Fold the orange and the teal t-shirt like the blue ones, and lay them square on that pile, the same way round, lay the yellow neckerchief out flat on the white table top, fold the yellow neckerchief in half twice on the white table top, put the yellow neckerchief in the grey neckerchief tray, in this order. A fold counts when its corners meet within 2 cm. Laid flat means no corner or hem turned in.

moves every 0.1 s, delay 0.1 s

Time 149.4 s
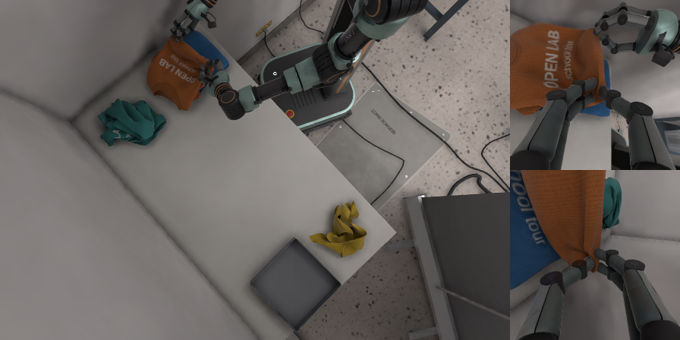C584 R437801400431544443470410468000t500492644i512506647m488507646e553745458 L463801371460555573563459566000t500512645i512495647m488495647e565744350

hold
hold
hold
hold
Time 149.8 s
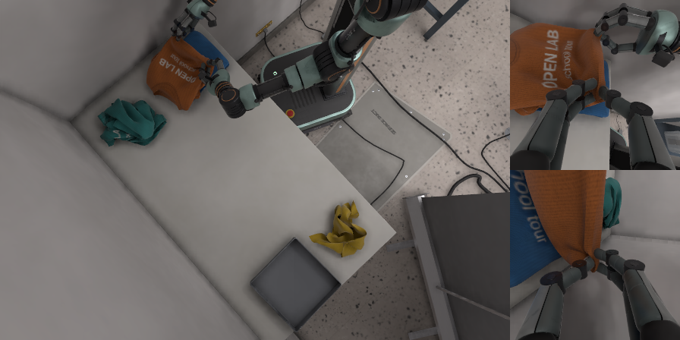C584 R437801400431544442470410468000t500492644i512506647m488507646e553745458 L463801372459555572563459566000t500512645i512495647m488495647e565744351

hold
hold
hold
hold
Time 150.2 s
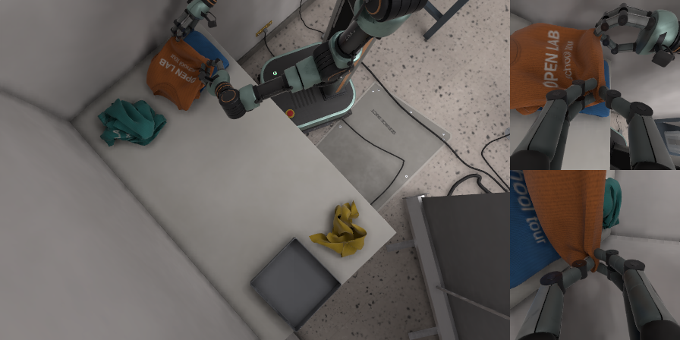C584 R437801400431544442470410468000t500492644i512506647m488507646e553745458 L463801371459555573563459566000t500512645i512495647m488495647e565744351

R502497500 L503497500500500500500
R502494500499500501500 L502494499
R503491499498500502500 L501491498499500500500
R503488499498499503500 L501487496
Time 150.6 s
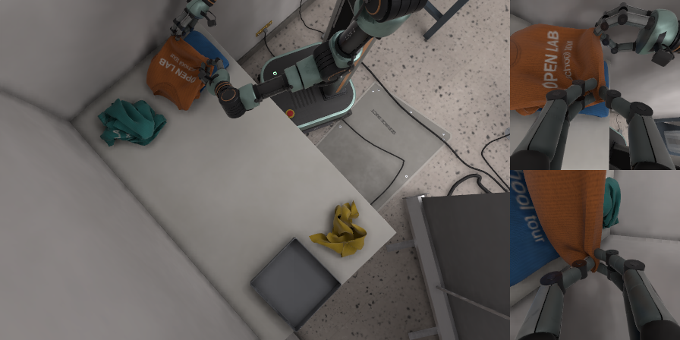C584 R437799400431544442470410468000t500492644i512506647m488507646e553745458 L463799372459556572563459566000t500512645i512495647m488495647e566744351

R503482498497499503500 L501482495499500500500
R503478498495499504500 L500478495499500500500
R504477498495499504500 L500476495499501500500
R504477498495499504500 L500475495499501500500
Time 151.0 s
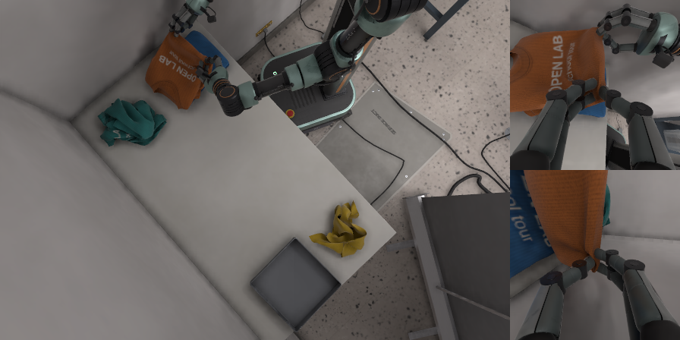C584 R437792400430538440474408472000t500492644i512506647m488507646e556744459 L462792371460557571563461567000t500512645i512495647m488495647e567744352

R504476498495499505500 L500475496498500500500
R503476498495498505500 L500475497498500500500
R503475499495498505500 L501475497
R504476499496499504500 L501475496499501500500
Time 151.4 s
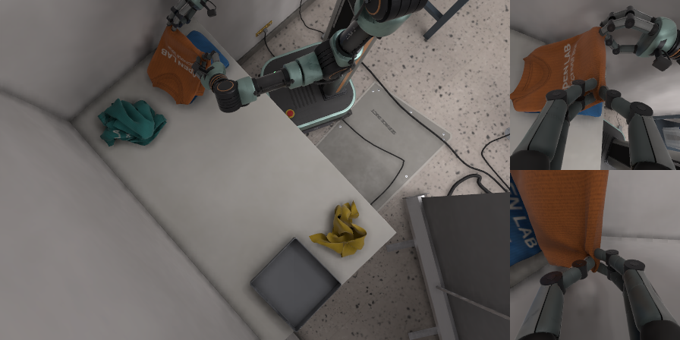C584 R437783401429530436480405478000t500492644i512506647m488507646e558744461 L461782370461559570563462568000t500512645i512495647m488495647e566744352

R504477498496499503500 L501476497
R504475497496499503500 L501474497499500500500
R504475498497499503500 L501475497499500500500
R504475498497499503500 L501475497499500500500
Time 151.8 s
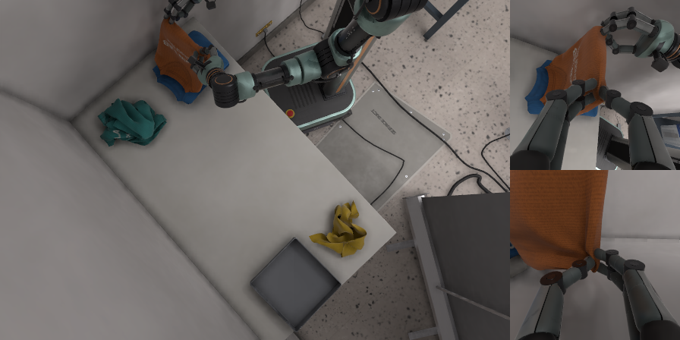C584 R437772401428523434484403483000t500492644i512506647m488507646e560743462 L461771370461561569564463568000t500512645i512495647m488495647e565744353

R504476498497499503500 L502475497499500501500
R504476498496499503500 L502476497499500501500
R504479498497499503500 L502479497499500500500
R504484498498499502500 L502484497
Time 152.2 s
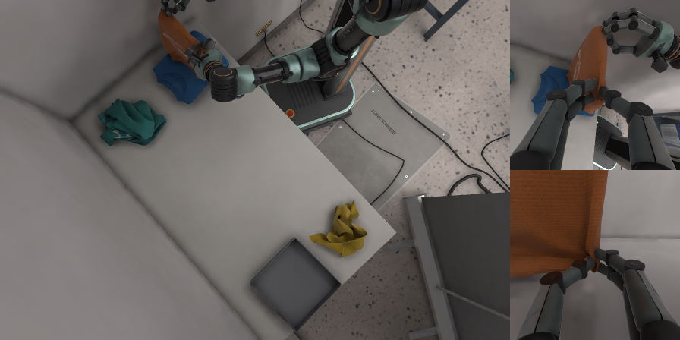C584 R437762401428518433488402487000t500492644i512506647m488507646e562743463 L461761369461562568565465568000t500512645i512495647m488495647e563744353

R504490497498500502500 L502489497500500500500
R504494497 L502494497
L502497497
hold
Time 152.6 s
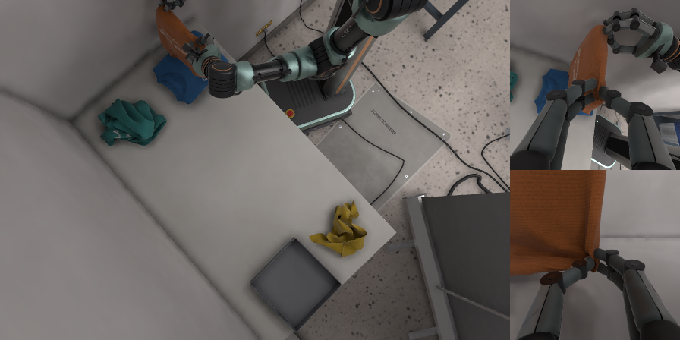C584 R438756402428514432490401490000t500492644i512506647m488507646e563743463 L460755369462563568565466568000t500512645i512495647m488495647e561743353

R504501497500499500500
hold
hold
hold
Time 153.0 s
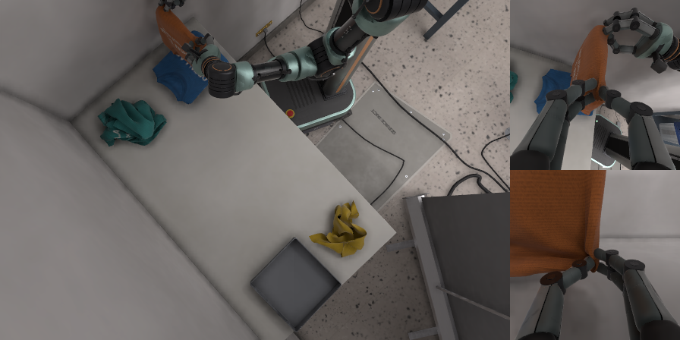C584 R438756401428514432490401490000t500492644i512506647m488507646e562743463 L460755369462563568565466568000t500512645i512495647m488495647e561743353

hold
hold
hold
hold
